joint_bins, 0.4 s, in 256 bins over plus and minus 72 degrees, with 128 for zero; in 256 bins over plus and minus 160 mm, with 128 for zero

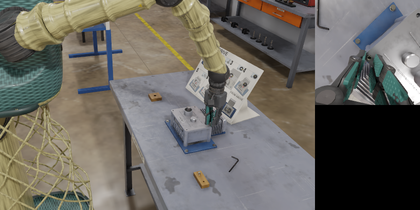R joints 116 20 21 91 -49 -37 -1, 803 -237 977, 0 0 -100, -58 82 0, 19. Torso joints 846. Base. Camera 260 -1306 1757, 22 83 -52, 97 -25 3

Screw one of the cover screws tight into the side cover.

124 137 141 131 108 120 56 43 127 128 128 128
